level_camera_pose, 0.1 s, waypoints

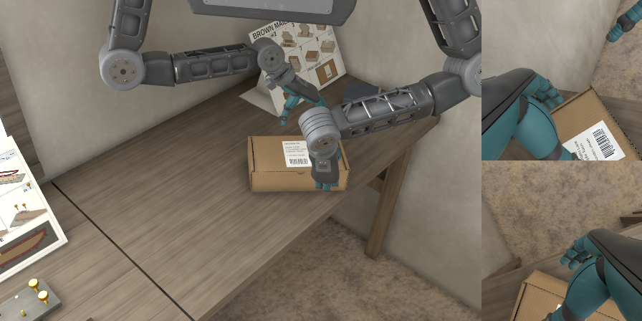R 240 773 912, 28 47 84, 2 87 -49, 83, tips 15 -2 124, 21 95 125, 4 96 125, -13 96 122. L 176 760 1066, 0 100 1, -100 0 -4, 84, tips 15 3 124, 21 -96 125, 4 -96 125, -12 -96 122. Base. Camera 966, 1 65 76, 100 -1 0
R560693478528547584502587451083t500500500i500500500m500500500r500500500 L544690517500600501400500496084t500500500i500500500m500500500r500500500 B500500500

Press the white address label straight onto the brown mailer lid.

done
